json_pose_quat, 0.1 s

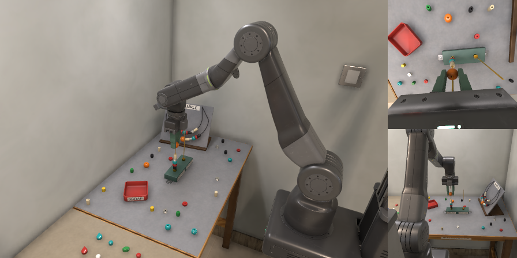R 594 -101 163, 0 0 -100, 1 -100 0, 26. Base. Camera 162 775 748, 33 -82 -47, -91 -40 5
{"arm": {"position": [0.594, -0.101, 0.163], "rotation": [0.001, -1.000, -0.003, 0.000], "gripper": 0.026}, "base": [0.000, 0.000, 0.000]}

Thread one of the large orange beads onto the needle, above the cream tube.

{"arm": {"gripper": 0.038}}
